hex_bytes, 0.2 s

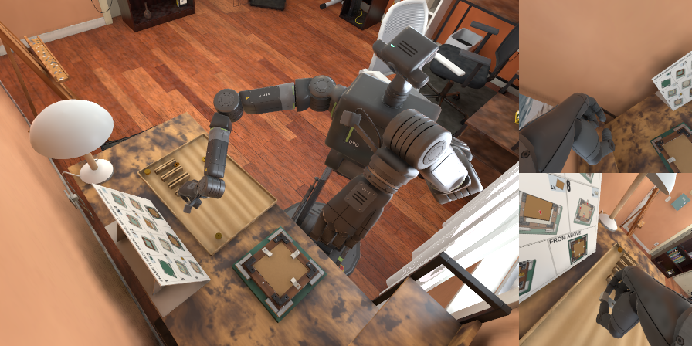R -179 1081 625, 0 100 0, -82 0 58, 5, tips 18 33 106, 18 60 108, 6 45 63, -10 42 56, -22 42 51. L 175 524 259, 0 100 0, 75 0 66, 6, tips 17 -32 106, 18 -62 108, 6 -43 74, -10 -41 66, -22 -39 59. Base. Camera 1145, 7 81 59, 100 -8 0

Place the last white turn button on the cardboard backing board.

8316FB7FB816802627FFF8008008008008008008008008008048167F68008008007FD7FC803800800800F11800800800800800800800800800800800800800800800800800800
